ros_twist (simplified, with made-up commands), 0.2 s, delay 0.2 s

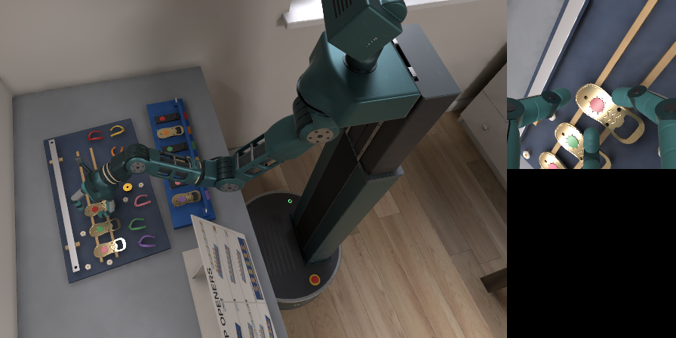R 679 -58 46, 42 6 -91, -90 -13 -42, 50, tips 0 -33 153, 29 17 153, -29 16 153. Base. Camera 419 488 1135, -19 -46 -87, -97 24 9

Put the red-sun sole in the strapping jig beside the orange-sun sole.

twist: {linear: {x: 0.000, y: 0.000, z: 0.000}, angular: {x: 0.00, y: 0.00, z: 0.00}}
gripper: {position: 0.046}
thumb: {thumb_x: 0.000, thumb_y: 0.015, thumb_z: 0.000}
index: {index_x: -0.015, index_y: -0.012, index_z: 0.000}
middle: {middle_x: 0.011, middle_y: -0.004, middle_z: -0.003}
cmd_vel: {linear: {x: 0.000, y: 0.000}, angular: {z: 0.00}}
